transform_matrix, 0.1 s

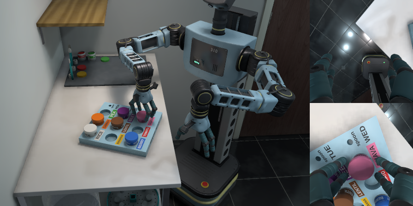R 481 -76 886, 0 0 -100, -1 100 0, 56, tips 19 -37 131, 19 36 131, -19 36 131, -19 -36 131. L 532 238 948, 0 0 -100, 0 -100 0, 112, tips 19 66 131, 19 -66 131, -19 -66 131, -19 66 131. Base. Camera 1218 635 1676, -61 -53 -58, -67 74 2
right matrix: -1.000 -0.014 -0.003 0.481 -0.014 1.000 -0.004 -0.076 0.003 -0.004 -1.000 0.886; gripper: 0.056; thumb: 0.019 -0.037 0.131; index: 0.019 0.036 0.131; middle: -0.019 0.036 0.131; ring: -0.019 -0.036 0.131
left matrix: 1.000 0.000 -0.002 0.532 0.000 -1.000 0.000 0.238 -0.002 0.000 -1.000 0.948; gripper: 0.112; thumb: 0.019 0.066 0.131; index: 0.019 -0.066 0.131; middle: -0.019 -0.066 0.131; ring: -0.019 0.066 0.131
base: 0.000 0.000 0.000

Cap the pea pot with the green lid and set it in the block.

right matrix: -1.000 -0.005 0.005 0.477 -0.005 1.000 -0.006 -0.084 -0.005 -0.006 -1.000 0.906; thumb: 0.019 -0.036 0.131
left matrix: 1.000 0.000 -0.002 0.532 0.000 -1.000 0.001 0.238 -0.002 -0.001 -1.000 0.949
